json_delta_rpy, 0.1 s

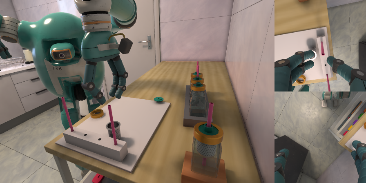R 395 -194 302, 0 0 -100, 0 100 0, 126, tips 0 -75 146, 12 74 147, -12 74 147. L 636 183 197, 0 0 -100, 60 -80 0, 26, tips 0 22 145, 12 -21 147, -12 -20 146. Base. Camera 981 178 337, -90 20 -38, 25 96 -8

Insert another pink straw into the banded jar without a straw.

{"left": {"position": {"x": 0.0, "y": -0.7, "z": -0.4}, "rotation": {"roll": -0.2, "pitch": -0.1, "yaw": 0.1}, "grip": 0.21}}
